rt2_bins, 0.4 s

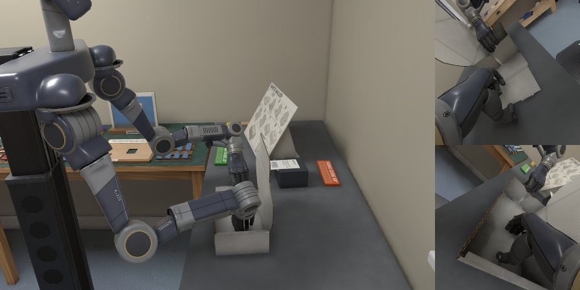R 468 -71 17, 1 1 -100, 6 100 1, 58, tips 16 9 124, 21 82 125, 4 80 125, -12 83 122, -28 86 109. L 492 230 2, 0 -17 -99, 2 99 -17, 31, tips 17 -15 107, 16 -78 108, 6 -44 74, -10 -40 66, -22 -39 59. Base. Camera 353 -1031 749, 6 91 -40, 100 -9 -5

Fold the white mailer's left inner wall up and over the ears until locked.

0 128 128 128 128 128 128 108 128 126 128 128 128 128 128 128 128 128 128 128 128 128 128 128 126 139 131 128 127 211 128 127 127 128 128 128 128 128 128 128 128 128 128 128 128 128 128 128
